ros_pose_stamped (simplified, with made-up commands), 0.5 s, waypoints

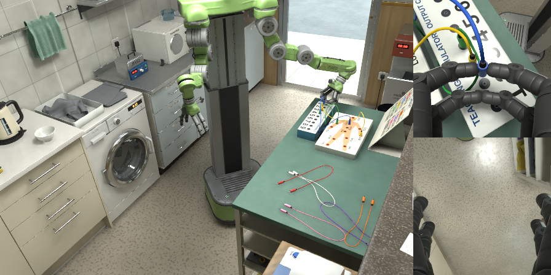R 397 -342 1063, -2 3 -100, 87 48 0, 126, tips 18 -74 147, 18 74 147, -18 74 147, -18 -74 147. L 221 533 898, 12 -64 -76, -98 -19 0, 6, tips 18 11 131, 18 -11 131, -18 -6 130, -18 6 130. Base. Camera 1977 -622 2111, -80 17 -57, 27 96 -9
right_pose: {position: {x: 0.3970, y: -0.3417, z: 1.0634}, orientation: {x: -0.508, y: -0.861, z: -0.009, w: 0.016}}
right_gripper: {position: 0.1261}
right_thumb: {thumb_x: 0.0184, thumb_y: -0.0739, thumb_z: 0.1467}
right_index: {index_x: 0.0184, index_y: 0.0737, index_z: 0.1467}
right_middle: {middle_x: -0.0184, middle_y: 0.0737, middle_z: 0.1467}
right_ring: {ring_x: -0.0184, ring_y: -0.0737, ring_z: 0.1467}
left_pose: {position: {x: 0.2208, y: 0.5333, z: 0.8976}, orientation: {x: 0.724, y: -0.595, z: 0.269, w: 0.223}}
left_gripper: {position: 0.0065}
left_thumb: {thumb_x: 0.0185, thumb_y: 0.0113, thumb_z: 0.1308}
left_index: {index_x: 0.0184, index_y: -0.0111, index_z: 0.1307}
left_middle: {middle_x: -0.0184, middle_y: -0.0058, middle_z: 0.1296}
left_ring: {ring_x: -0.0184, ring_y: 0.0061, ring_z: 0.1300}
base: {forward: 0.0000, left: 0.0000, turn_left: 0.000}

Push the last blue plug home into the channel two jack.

right_pose: {position: {x: 0.3970, y: -0.3413, z: 1.0635}, orientation: {x: -0.508, y: -0.861, z: -0.009, w: 0.016}}
right_thumb: {thumb_x: 0.0184, thumb_y: -0.0738, thumb_z: 0.1467}
right_index: {index_x: 0.0184, index_y: 0.0736, index_z: 0.1467}
right_middle: {middle_x: -0.0184, middle_y: 0.0736, middle_z: 0.1467}
right_ring: {ring_x: -0.0184, ring_y: -0.0736, ring_z: 0.1467}
left_pose: {position: {x: 0.2154, y: 0.5400, z: 0.8788}, orientation: {x: 0.723, y: -0.596, z: 0.269, w: 0.222}}
left_gripper: {position: 0.0000}
left_thumb: {thumb_x: 0.0185, thumb_y: 0.0088, thumb_z: 0.1293}
left_index: {index_x: 0.0184, index_y: -0.0066, index_z: 0.1282}
left_middle: {middle_x: -0.0184, middle_y: -0.0033, middle_z: 0.1281}
left_ring: {ring_x: -0.0184, ring_y: 0.0034, ring_z: 0.1280}
base: {forward: 0.0002, left: 0.0000, turn_left: 0.000}
